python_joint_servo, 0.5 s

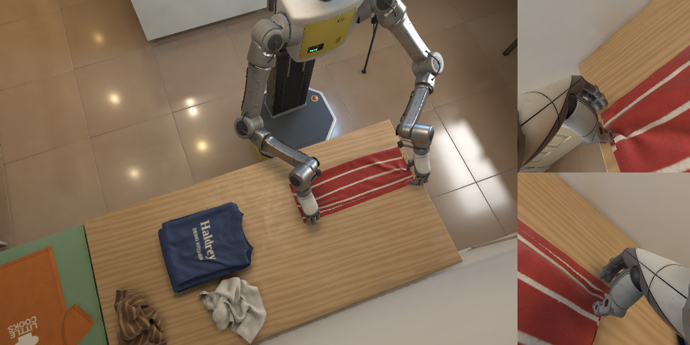R joints 24 29 -22 95 18 -72 30, 691 -292 835, 1 0 -100, 100 1 1, 50, tips 13 18 134, 24 84 136, 7 84 135, -11 84 131. L joints 38 38 -50 92 26 -62 49, 717 204 835, 1 0 -100, -99 13 -1, 50, tips 13 -18 134, 25 -84 135, 6 -84 136, -12 -84 131. Torso joints 772. Base. Camera 961 -651 2459, -30 13 -94, 39 92 0
right.servo_j([0.419, 0.502, -0.391, 1.655, 0.315, -1.248, 0.522])
right.gripper.move(0.050)
right.move_thumb(0.013, 0.018, 0.134)
right.move_index(0.024, 0.084, 0.136)
right.move_middle(0.007, 0.084, 0.135)
right.move_ring(-0.011, 0.084, 0.131)
left.servo_j([0.671, 0.666, -0.877, 1.599, 0.454, -1.080, 0.854])
left.gripper.move(0.050)
left.move_thumb(0.013, -0.018, 0.134)
left.move_index(0.025, -0.084, 0.135)
left.move_middle(0.006, -0.084, 0.136)
left.move_ring(-0.012, -0.084, 0.131)
torso.move(0.772)
base.move(0.000, 0.000, 0.000)

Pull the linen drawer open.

right.servo_j([0.437, 0.523, -0.392, 1.684, 0.339, -1.284, 0.534])
right.move_middle(0.007, 0.084, 0.136)
left.servo_j([0.687, 0.679, -0.866, 1.626, 0.478, -1.112, 0.851])
left.gripper.move(0.049)
left.move_ring(-0.011, -0.084, 0.131)
